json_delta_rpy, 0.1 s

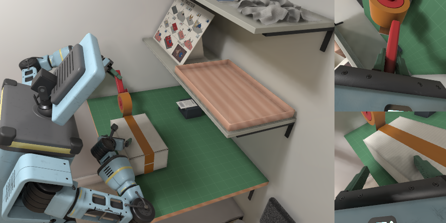R 385 123 957, 49 73 -47, 84 -54 3, 110. L 484 462 1094, 64 -51 -57, -3 73 -69, 22. Base. Camera 146 -892 1861, 35 74 -58, 92 -39 7

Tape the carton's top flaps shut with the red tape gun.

{"left": {"position": {"x": 0.3, "y": -8.1, "z": 6.7}, "rotation": {"roll": 2.8, "pitch": 0.4, "yaw": -0.4}, "grip": 0.00}}
